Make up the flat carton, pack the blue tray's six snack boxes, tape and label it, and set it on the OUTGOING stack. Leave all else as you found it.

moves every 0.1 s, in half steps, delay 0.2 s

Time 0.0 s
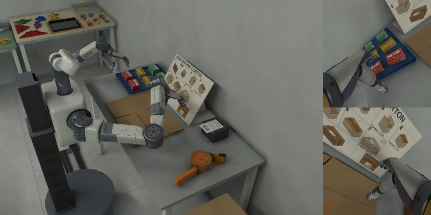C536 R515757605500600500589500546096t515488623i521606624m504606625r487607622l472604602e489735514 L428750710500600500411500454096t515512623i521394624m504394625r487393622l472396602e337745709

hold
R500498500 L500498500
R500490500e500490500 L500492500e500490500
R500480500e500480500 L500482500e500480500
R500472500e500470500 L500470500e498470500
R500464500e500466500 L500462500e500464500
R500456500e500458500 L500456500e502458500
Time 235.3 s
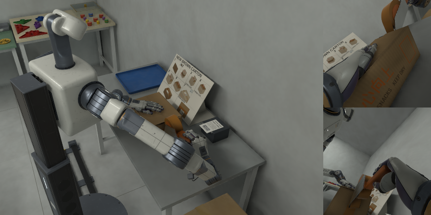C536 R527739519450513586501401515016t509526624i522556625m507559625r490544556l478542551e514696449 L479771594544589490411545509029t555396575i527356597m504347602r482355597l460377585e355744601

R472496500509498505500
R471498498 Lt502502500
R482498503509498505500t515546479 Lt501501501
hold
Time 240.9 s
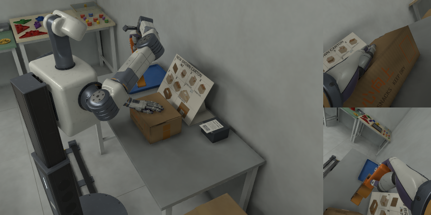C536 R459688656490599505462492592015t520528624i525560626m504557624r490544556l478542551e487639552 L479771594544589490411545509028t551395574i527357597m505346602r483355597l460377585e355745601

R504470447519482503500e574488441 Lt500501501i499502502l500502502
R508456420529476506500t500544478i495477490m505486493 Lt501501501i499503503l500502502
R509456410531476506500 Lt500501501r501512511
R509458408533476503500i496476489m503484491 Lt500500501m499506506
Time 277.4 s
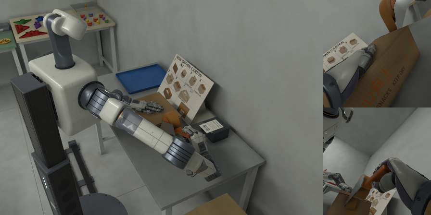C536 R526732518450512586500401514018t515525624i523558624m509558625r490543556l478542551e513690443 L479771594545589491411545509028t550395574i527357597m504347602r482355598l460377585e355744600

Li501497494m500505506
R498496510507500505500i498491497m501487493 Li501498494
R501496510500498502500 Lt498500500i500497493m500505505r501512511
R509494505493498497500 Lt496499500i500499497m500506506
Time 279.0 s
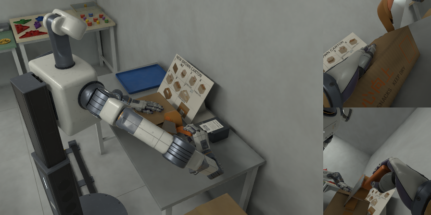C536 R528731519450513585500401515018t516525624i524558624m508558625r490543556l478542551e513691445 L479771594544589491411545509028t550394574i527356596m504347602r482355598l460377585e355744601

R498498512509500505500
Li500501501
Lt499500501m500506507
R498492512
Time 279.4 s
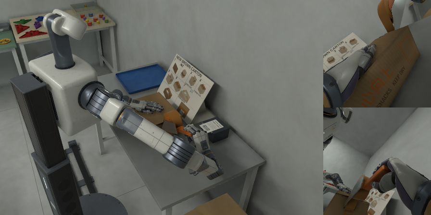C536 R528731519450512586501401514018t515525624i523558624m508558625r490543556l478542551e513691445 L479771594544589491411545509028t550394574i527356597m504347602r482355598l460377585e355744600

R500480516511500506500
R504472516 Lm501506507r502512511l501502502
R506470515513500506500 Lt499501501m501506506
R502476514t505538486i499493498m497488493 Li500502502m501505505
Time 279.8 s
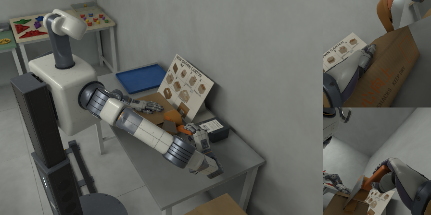C536 R529727520450512586501401514018t514524624i523557624m508558625r490543556l478542551e513690444 L479771594544589491411545509028t550394574i527356596m504346602r482355598l460377585e355744600

Ll500503503
R498494512 Lt499500501m500506506
Ll500503504
Ll500502503
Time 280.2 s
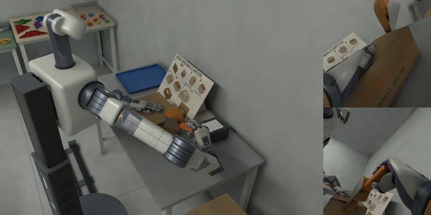C536 R530725520449511586501401514019t513524624i524558624m505558625r490543556l478542551e513688443 L479771594544589491411545509028t550395574i527357597m505347602r483355598l460378585e355744601

R496494511 Li500501501
R492476511509500505500 Lr502511511
R488452514505500503500t507538486m501489494
R483426523496500499500 Li500501502l500502502
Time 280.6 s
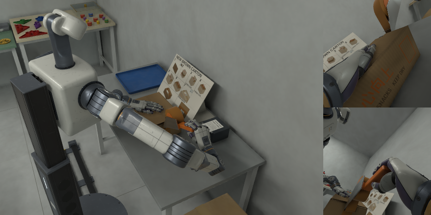C536 R529723521449513585501401515019t512524624i524557624m504558625r490543556l478542551e513687442 L479771594544589491411545509028t550394574i527357597m504347602r482355597l460377585e355744600

R479412535489500494500
R475410550483500492500
R472420559480500491500t505537484i498490496m499487493 Li500501501
R466426572480500489500 Li501500500r501511511
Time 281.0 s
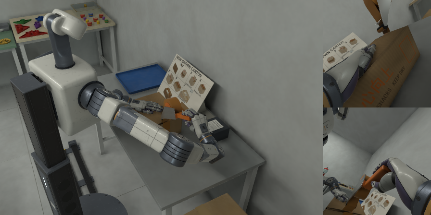C536 R525708527450524583495403525018t516526624i524559625m506558625r490543556l478542551e510676434 L479771594544589491411545509028t550394574i527356596m505347602r483355597l460377585e355744600

R462428582478500489500
R459432589478500489500t504536485 Li500501501
R459434589478500489500 Li500501501
R459432589478502489500 Li500501501
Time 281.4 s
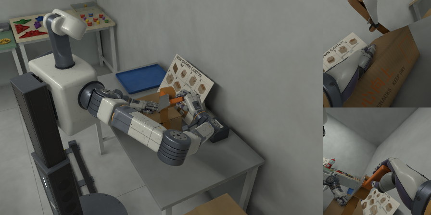C536 R516693545453545576486411543017t516526624i524559625m505558625r490543556l478542551e508671431 L479771594544589491411545509028t550394574i527356596m504347602r482355597l460377585e355744600

R459432589478502489500 Li500502502m500506507
R459434589480502489500t503537484e533486546
R459438591478502489500 Li500503502r502512511
R456444596478502489500 Li500502502
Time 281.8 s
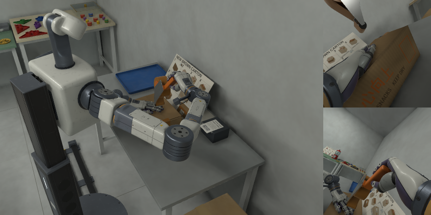C536 R507681562458561567478421558017t516527624i524559625m505558625r490543556l478542551e513670438 L479771594544589491411545509028t550394574i527356596m504346602r482355597l460377585e355744600

R454454600478502489500 Li500502502m500505506
R453464604478500489500 Ll501503503
R453476606478502487500 Lm500504505
R451486608478502487500 Li500502503m500505505
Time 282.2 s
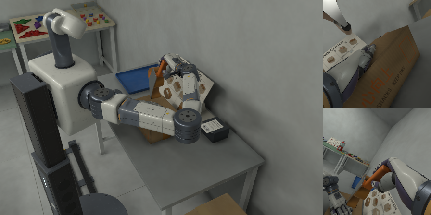C536 R498673579462573557473433569017t516527624i524559625m505558625r490543556l478542551e522662455 L479771594544589491411545509028t550394574i527357597m504346602r482355597l460377585e355743600

R450490611478502487500 Lm500506506
R449492609478502489500 Lm500505505l500503503
R451494608478502489500 Lr501511511
R451494608480502489500 Lm500506505
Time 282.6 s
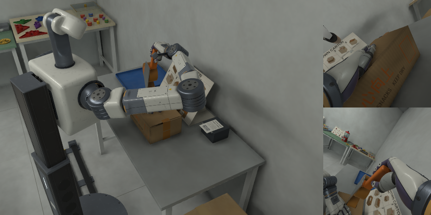C536 R486672602470586541467450580017t516527624i524559625m505559625r490543556l478542551e525644481 L479771594544589491411545509028t550394574i527357597m504346602r482355597l460378585e355743600

R450494611480502487500 Li499502502l500503504
R450496611478502487500
R451500608478502487500t502536485m500488494 Lm500507507l500503503
R451508608480502489500
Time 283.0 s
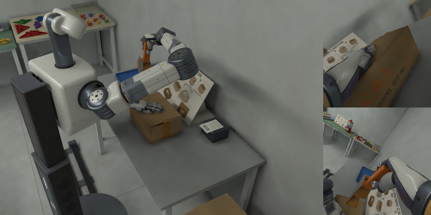C536 R476672621477593528464465586017t516527624i524559625m505559625r490543556l478542551e516629508 L479771594544589491411545509027t550394574i527357597m504347602r482355597l460377585e355743600

R455522606482502488500
R456538601482502490500
R460552597484500490500 Ll500503504
R463562592486500490500m500486493e425558606 Lr502511511
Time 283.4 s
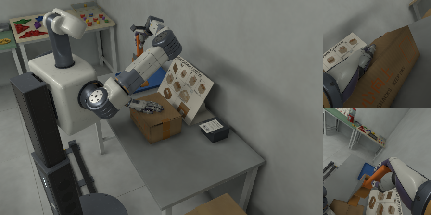C536 R466676641484598513462482591017t514528624i524560625m506560625r490543556l478542551e500626534 L479771594544589491411545509027t550394574i526357597m504347602r482355597l460378585e355743600

R468560582489502492500e431574595 Lm500507508l501503503
R481538551493502495500e456554557
Re483520523 Li500502502
Lm500506507
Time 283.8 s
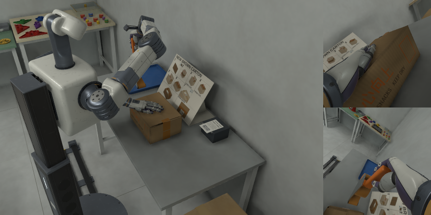C536 R459688656489599504461492592017t514529624i524560625m507561625r490543556l478542551e487639552 L479771594544589491411545510028t550394574i527357597m505347602r483355598l461377585e355745600

R506498499 Ll500503504
Li500502503
R510528497502500500500t505537482i497486494m498483491e523516493
R517568481506500501500t505538482m498482491e554540480 Lm499505506l500503503
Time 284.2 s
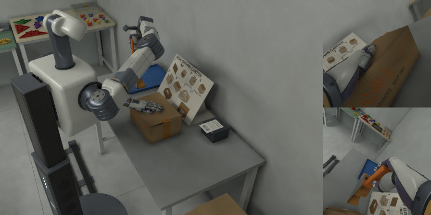C536 R459688656490599505461492592017t514529624i524560625m507561625r490543556l478542551e487639552 L479771594544589491411545509028t550394574i527357597m505347602r483355598l460377585e355744601

R524592470508500503500i497485495e564546468 Li500502502l500502503
R525586466507500503500 Li500501502m499504505
R523568464500500500500 Lm499505505l500502502
R521548465492500497500 Li500502502m499505506l500505505
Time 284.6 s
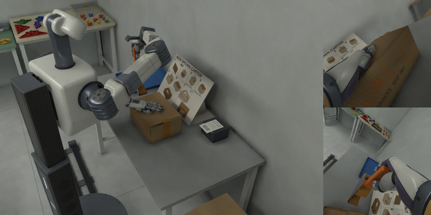C536 R463705650489599509461487591016t514529624i524560625m505561625r490543556l478542551e498646546 L478771594544589491411545509028t549394574i527356596m504346602r483355598l460377585e355744601

R521526467483500494500 Li499503503m499505505r501511510
R521508467475500492500 Ll500502502
R522496468470500490500 Lm499504504l500502502
R521494467468500489500e483482511 Li500502502m500505504
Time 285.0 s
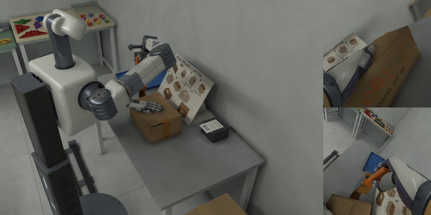C536 R467710643492600499461498592016t514529624i524560625m505560625r490543556l478542551e500646544 L479771594544589491411545510028t549394574i526357597m504347602r482355598l460377586e355744601

R521496467468500487500e487494510 Lm500505505
R523496466468500487500e488500512 Lm500506505
R519498475472500490500e487504510 Lm500506506r501511511
R512500486i497481492m500477489
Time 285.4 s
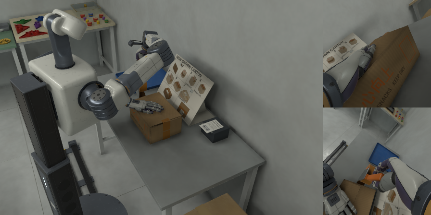C536 R471709635500598479462519590018t513530624i524562626m505564626r490543556l478542551e498644545 L479771594544589491411545510028t549394574i527357597m504347601r482355597l460377585e355744601

Rt506535484i496478491m500473487 Lm500507507
hold
hold
R505502495487502494500
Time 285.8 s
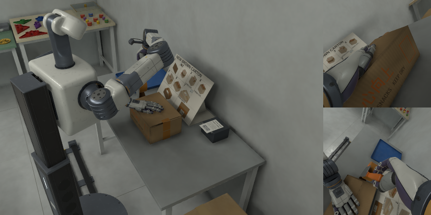C536 R472708634500597476462522590019t513531623i523565626m504567627r490543556l478542551e498645545 L479771594544589491411545510028t549394574i527357597m504347601r482355597l460377585e355744601

R505500495485502492500e482504517 Lm499507507
R505482495
R507462495487500492500 Lm499507508l500503503
R507448495t506533485i497476491
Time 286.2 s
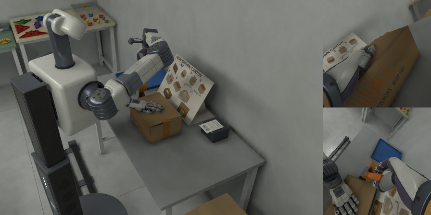C536 R471706634501597475463524590020t514532623i523565626m505567627r490543556l478542551e498645546 L479771594544589491411545510028t550394574i527357597m504347601r482355597l460377585e355744601

R507450491489500494500
R515462478496500499500 Lm500506507
R525478464504500501500
R533490451511500506500
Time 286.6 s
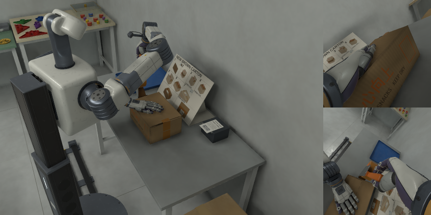C536 R472697633501597477462522590020t514532623i525565626m505567627r490543556l478542551e499640543 L478771594544589490411545510028t550394574i527357597m504347602r482355597l460377585e355744601

R534496444515500508500
R534502444515502508500 Lm499506506
R532508445515502508500 Lr501511511
R533512447513500508500
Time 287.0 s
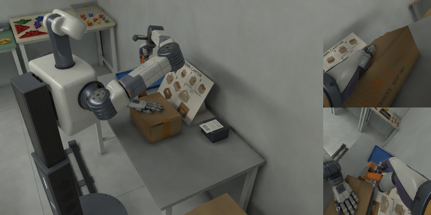C536 R477695624493600493461504592019t514532623i525565626m505567627r490543556l478542551e512641526 L479771594544589491411545510028t549394574i527357597m504346602r482355597l460377585e355744601

R532516445513500508500
R533518447513500506500
R530518445511500506500i495476490m500473486
R531520447511500506500 Li501502503
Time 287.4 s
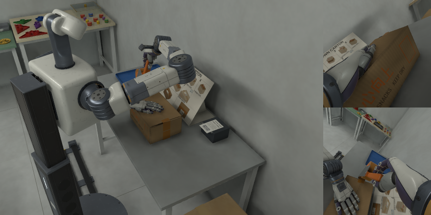C536 R482697614486599509462486591019t514531623i525565626m505567627r490543556l478542551e521646509 L479771594544589491411545510028t549394574i527357597m504347602r482355597l460377585e355744601

R533518447509500507500
R533520447507500505500 Lm500506507
R529520451503500504500 Lr502512511
R520518469498500500500 Li500502503
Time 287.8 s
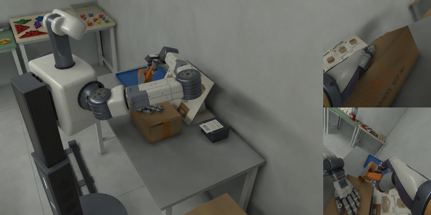C536 R487699604479595522463472589019t514531623i521565626m505566626r490543556l478542551e526654493 L478771594544589491411545510028t549394574i527356597m504347602r482355597l460377585e355744601

Lm500505506
Rt503533486i500476491 Li500503504m500505505
Li500505505m500505505
Li500501501m500506506
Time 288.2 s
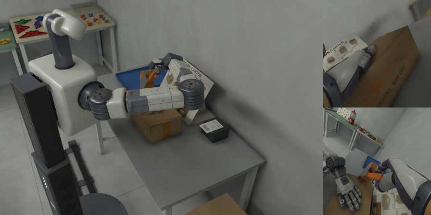C536 R489700600478594525464468588019t515531623i522565626m505565626r490543556l478542551e527657488 L479771594544589491411545509028t549395575i527357597m504346602r482355597l460377585e355744601

R509516491494498499500 L494524499i500504503
R518520471496498499500 L494510499i500502501
R521522463498500500500 L496494499i500501501
R516520471498500500500i495476490m499474487 L496474499t505501500i500501501r501511511
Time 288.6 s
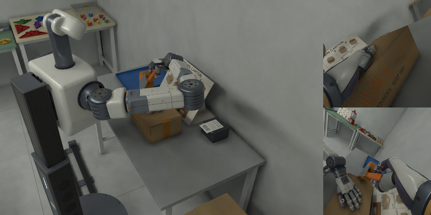C536 R491701596477594527464466587019t515531623i525564626m506566626r490543556l478542551e527659485 L478770594542590491410543510027t549395575i527358598m504347603r482356598l460378586e355744601

R508518485 L486466500t506501499i500499499r502510510l500500501
R501514494 L472470502t505501499m500499499r501506506l500498498
R501512492493498497500 L445478500497498508500m500496495r500497498l500498498
R506514485 L416480492494490515500i500499499m500495495r499490491l500498498
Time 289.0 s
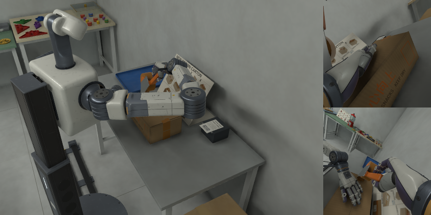C536 R493702594476592529465463586019t515531623i525564625m507566626r490543556l478542551e527661479 L474764594539592490409540509027t555396574i527357597m504351607r484366609l460378587e354743602

R509516478496500499500 L397480487493486521500r499490490l500498497e423490473
R512516472496500499500 L390482484491484524500r499494493l500498497e419486472
R514516470 L413500489493488519500r500500499
R518514469494498499500 L455528495r500501500l499500500
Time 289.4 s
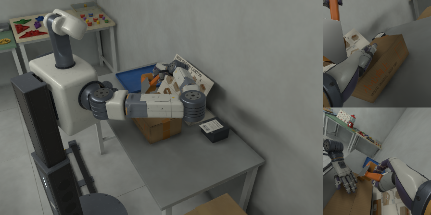C536 R494702590475592531465461585019t515531623i525564625m507566626r490543556l478542551e527664474 L456761592528595488404529500029t555396574i527357597m504346602r483357601l460377585e339741598

R518512469 L488548500499498504500r499497496l500500501
R521512465 L502558502m500500499
R518510469 L502552500r498497496
R510510484 L500540500m500501500r497504504l500499499
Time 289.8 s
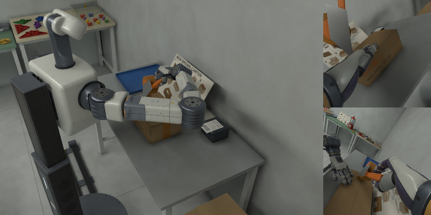C536 R498703583474591532465460585019t515531623i525564625m507566626r490543556l478542551e526666467 L450766591527596488404527497030t555396574i527357597m505345600r485354596l460377585e333740595

Lm500503504r497504504
Li500501502m500505506r496505505
Li500502502m499505507r496506505
R506512499 Li499502503m499504505r495506506
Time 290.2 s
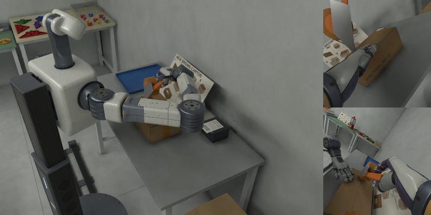C536 R499703581474591532465460585019t515531623i525564625m507565626r490543556l478542551e525666465 L450768591531595490405530497032t555396574i527355595m505343597r485351593l460375582e331739594

R515512480491500495500 Li500502502m499505506r495506505l499502502
R526512460491502495500 Li500503504m500506508r495507507
R534510444493502493500 Li500504504r495509509
R534512442493502493500 Li500503504m500508509r495508509l500504504
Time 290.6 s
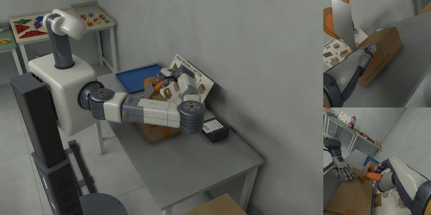C536 R501703577475591532465461585019t515531623i525564625m507566626r490543556l478542551e524666461 L450769591531595490405530497032t555396574i527355595m504342596r483351591l460374582e331739594

R523512462 Lm500510511r495508509l501505505
R510512488 Li500504504m500510511r495508509l501505505
Li500502502r496508510l501506506
Rt504533486 Li500502502r496509510l501505505
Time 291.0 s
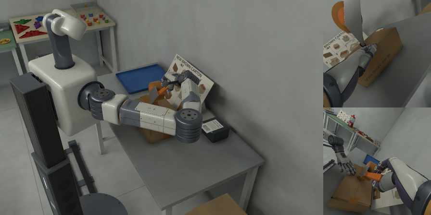C536 R505703568477591533466460585019t515531623i525564625m507566626r490543556l478542551e521667453 L450768591531595490405531497031t555396574i526356596m504344598r483353593l459376583e331739594

Li500503503m501510511r495509510
R509512491 Li500504504m501511512r495510510l501504505
R520512469491502495500 Lr495510511l501502503
R531512449 Lm501512512r495510511
